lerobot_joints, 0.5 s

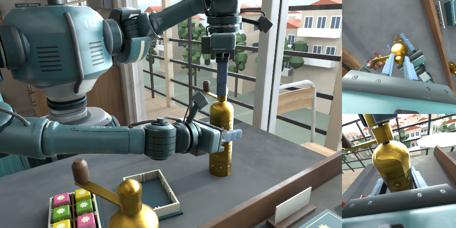R joints 68 3 -86 64 -33 32 -84, 482 231 109, -7 97 -21, 100 7 0, 54. L joints 120 41 -112 93 -67 88 89, 482 211 220, -1 1 -100, 67 -74 -1, 25. Torso joints 389. Base. Camera 878 -215 382, -76 54 -36, 59 80 -4
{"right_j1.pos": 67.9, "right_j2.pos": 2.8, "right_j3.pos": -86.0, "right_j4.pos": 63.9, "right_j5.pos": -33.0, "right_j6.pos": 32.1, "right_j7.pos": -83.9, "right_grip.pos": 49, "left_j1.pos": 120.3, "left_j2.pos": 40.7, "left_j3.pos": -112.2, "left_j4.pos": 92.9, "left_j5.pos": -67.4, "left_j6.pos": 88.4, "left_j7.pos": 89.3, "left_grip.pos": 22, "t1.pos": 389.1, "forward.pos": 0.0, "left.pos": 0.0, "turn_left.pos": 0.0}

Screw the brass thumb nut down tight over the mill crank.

{"right_j1.pos": 67.7, "right_j2.pos": 2.8, "right_j3.pos": -86.0, "right_j4.pos": 63.9, "right_j5.pos": -33.1, "right_j6.pos": 32.1, "right_j7.pos": -84.2, "right_grip.pos": 38, "left_j1.pos": 115.2, "left_j2.pos": 41.9, "left_j3.pos": -105.1, "left_j4.pos": 92.8, "left_j5.pos": -71.0, "left_j6.pos": 92.2, "left_j7.pos": 22.9, "left_grip.pos": 11, "t1.pos": 389.9, "forward.pos": -0.1, "left.pos": 0.1, "turn_left.pos": 0.0}
